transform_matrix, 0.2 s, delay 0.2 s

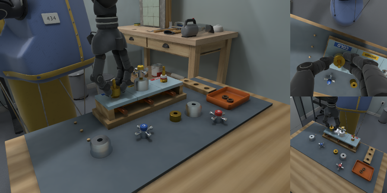R 555 -164 931, -1 0 -100, 12 99 0, 24, tips 0 -24 176, 15 21 177, -15 22 177. Camera 941 -592 1165, -48 76 -43, 85 52 -3
matrix: -0.992 0.123 -0.006 0.555 0.123 0.992 -0.002 -0.164 0.006 -0.003 -1.000 0.931; gripper: 0.024; thumb: 0.000 -0.024 0.176; index: 0.015 0.021 0.177; middle: -0.015 0.022 0.177

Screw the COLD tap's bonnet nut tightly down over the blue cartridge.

matrix: -0.615 0.788 -0.008 0.555 0.788 0.615 0.002 -0.162 0.007 -0.005 -1.000 0.932; gripper: 0.009; thumb: 0.000 0.000 0.165; index: 0.015 0.003 0.170; middle: -0.015 0.002 0.170
